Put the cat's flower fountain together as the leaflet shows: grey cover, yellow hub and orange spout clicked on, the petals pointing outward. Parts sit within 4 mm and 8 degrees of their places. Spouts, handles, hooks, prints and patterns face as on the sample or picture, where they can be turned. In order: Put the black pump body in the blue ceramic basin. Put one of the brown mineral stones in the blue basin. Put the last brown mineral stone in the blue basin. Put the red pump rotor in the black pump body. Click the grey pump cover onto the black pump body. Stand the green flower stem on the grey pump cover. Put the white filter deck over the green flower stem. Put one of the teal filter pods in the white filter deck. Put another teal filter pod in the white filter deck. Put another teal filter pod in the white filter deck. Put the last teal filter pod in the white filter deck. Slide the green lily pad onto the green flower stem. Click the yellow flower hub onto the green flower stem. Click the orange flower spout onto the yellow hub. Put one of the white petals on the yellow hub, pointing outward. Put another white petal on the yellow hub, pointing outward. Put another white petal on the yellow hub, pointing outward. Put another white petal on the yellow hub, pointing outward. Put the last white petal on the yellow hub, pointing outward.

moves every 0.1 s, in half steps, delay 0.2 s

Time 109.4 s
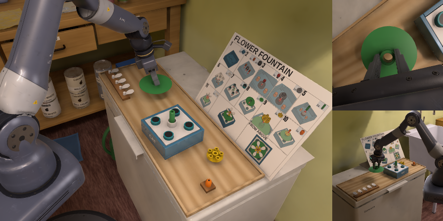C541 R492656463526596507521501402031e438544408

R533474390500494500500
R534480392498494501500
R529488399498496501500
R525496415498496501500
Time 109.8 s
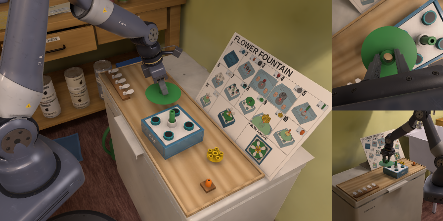C541 R499649440526596508525501403031e438536392

R519502439
R512504460500498500500
R505502480500498500500
hold
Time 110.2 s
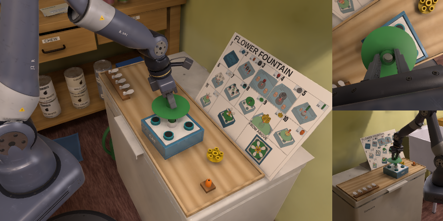C541 R505648421525597507528500404031e439533383

hold
hold
hold
hold
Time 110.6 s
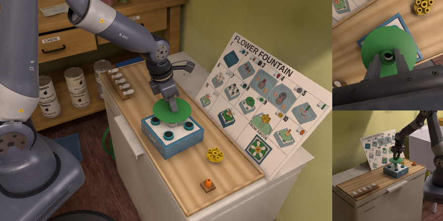C541 R506648419525597508529500404031e439533382

R498500501
hold
R500500500
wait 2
R499504498
R499508498
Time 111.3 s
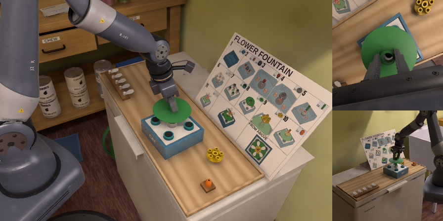C541 R506648419525597508529500404031e439533383

R500514500
R500520500
R499534498
R499540498
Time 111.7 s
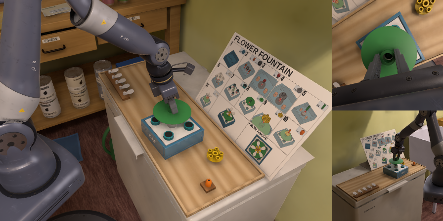C541 R506651419525597507529500404031e441533383

R498532499
R498520501
R500514500
R499512498
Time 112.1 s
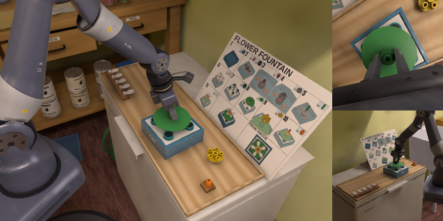C541 R506658419525597507529500404031e445536386

R499506498
R500502500
R500502500
hold
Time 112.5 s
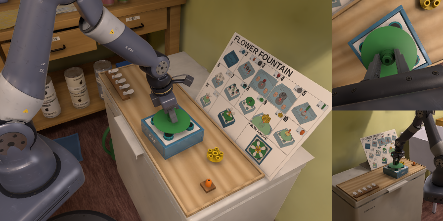C541 R506661419525597508529500404031e446537387

hold
R499500498500498500510
R499500498500498500508
hold
R500496500500502500500
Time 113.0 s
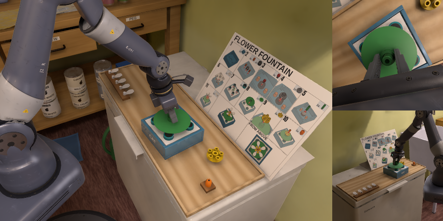C541 R506661419525596508530500405032e447538387

R500490500
R502478499
R517456502499500502500
R535442499498500507500
